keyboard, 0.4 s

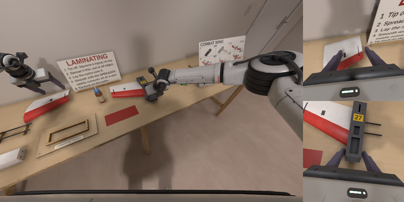R 2 486 472, -21 88 43, 90 0 44, 74. L -600 418 460, -19 90 39, 90 -1 44, 92. Base. Head 0 49. Camera 507, 0 75 66, 100 0 0

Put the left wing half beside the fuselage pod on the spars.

L> d2 f31 s2
